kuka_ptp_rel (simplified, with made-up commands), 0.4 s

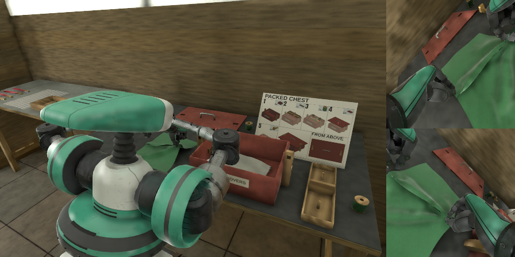R joints 106 -1 -90 79 57 -80 74, 563 156 867, -2 -1 -100, 99 14 -2, 0, tips 16 42 123, 16 59 124, 6 44 65, -10 42 58, -22 41 52. L joints 104 78 -87 104 81 -57 14, 575 355 867, -2 1 -100, -97 22 2, 0, tips 15 -41 125, 17 -52 126, 7 -44 69, -10 -41 61, -21 -40 56. Torso joints 146. Base. Camera -276 -453 1499, 76 46 -47, 49 -87 -6

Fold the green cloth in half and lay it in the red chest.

R: PTP_REL {A1 0.49, A2 -0.07, A3 0.74, A4 -0.14, A5 0.41, A6 -0.65, A7 -0.50}
L: PTP_REL {A1 0.55, A2 -0.08, A3 0.73, A4 -0.20, A5 0.57, A6 -1.17, A7 -0.33}
L: SET_index({index_x 0.2, index_y -1.2, index_z -0.2})
L: SET_little({little_x -0.3, little_y -1.0, little_z -0.8})
